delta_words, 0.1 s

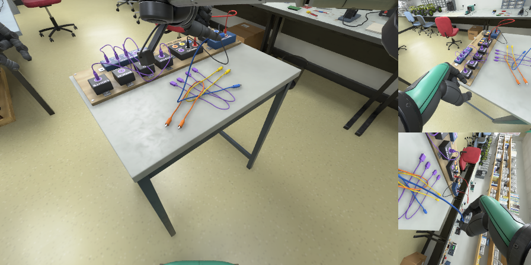R 39 189 476, 77 54 33, -40 1 92, 1, tips 15 35 123, 16 58 125, 7 45 63, -10 43 57, -22 42 51. L -384 190 361, 46 89 0, -1 1 -100, 13, tips 15 -27 124, 15 -66 125, 6 -43 74, -10 -40 66, -21 -39 59. Base. Head 0 40. Camera 402, 0 77 64, 100 0 0

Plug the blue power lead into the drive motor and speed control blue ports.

R left 14 up 27 away 1 ccw 3 tipright 1 close 1t501504499i501495499m500500500r500500500l500500500 L right 0 close 1t500500500i500500500m500500499r500500500l500499500 B500500500 E501500
